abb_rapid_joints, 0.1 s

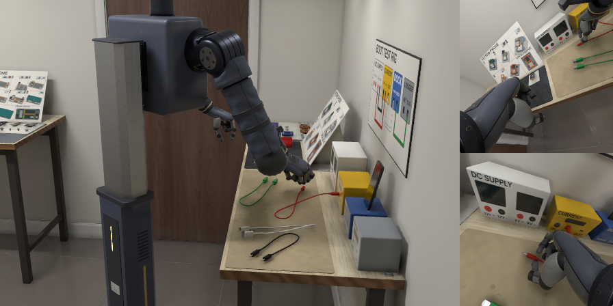R joints 12 24 -45 96 -16 -84 118, 501 -200 33, 32 15 -93, 42 -91 0, 9, tips 17 30 106, 18 64 108, 6 43 74, -10 40 66, -21 39 60. L joints 42 56 -73 111 40 -34 25, 487 159 132, 10 -9 -99, -76 64 -14, 13, tips 15 -27 124, 15 -66 125, 6 -43 74, -10 -40 66, -22 -39 60. Torso joints 836. Base. Camera -898 -1190 685, 69 66 -30, 69 -72 1
T_ROB_R: MoveAbsJ [12.4,24.1,-44.8,96.1,-15.7,-83.7,118.5], vmax, fine, tool0;
T_ROB_R: g_MoveTo 9.2;
T_ROB_R: Set_thumb [17.4,29.6,106.5];
T_ROB_R: Set_index [17.8,64.5,107.6];
T_ROB_R: Set_middle [6.3,43.3,74.0];
T_ROB_R: Set_ring [-9.7,40.3,66.2];
T_ROB_R: Set_little [-21.4,38.7,59.8];
T_ROB_L: MoveAbsJ [41.9,56.0,-72.9,110.5,39.7,-34.4,25.0], vmax, fine, tool0;
T_ROB_L: g_MoveTo 12.6;
T_ROB_L: Set_thumb [14.6,-26.9,124.4];
T_ROB_L: Set_index [15.3,-65.6,125.3];
T_ROB_L: Set_middle [6.4,-43.5,74.3];
T_ROB_L: Set_ring [-9.9,-40.3,65.9];
T_ROB_L: Set_little [-21.6,-39.0,60.0];
Set_torso [836.3];
Set_base [0.0,0.0,0.0];

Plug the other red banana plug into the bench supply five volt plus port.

T_ROB_R: MoveAbsJ [12.7,23.8,-44.6,92.8,-15.7,-80.9,118.9], vmax, fine, tool0;
T_ROB_R: g_MoveTo 9.8;
T_ROB_R: Set_thumb [18.1,28.8,106.5];
T_ROB_R: Set_index [17.7,63.7,107.4];
T_ROB_R: Set_middle [6.3,43.5,73.4];
T_ROB_R: Set_ring [-9.8,40.4,65.6];
T_ROB_R: Set_little [-21.1,38.6,59.8];
T_ROB_L: Set_thumb [14.4,-26.9,124.1];
T_ROB_L: Set_index [14.7,-65.9,124.8];
T_ROB_L: Set_middle [6.3,-43.2,74.8];
T_ROB_L: Set_ring [-9.9,-40.5,66.6];
T_ROB_L: Set_little [-21.4,-39.0,60.1];
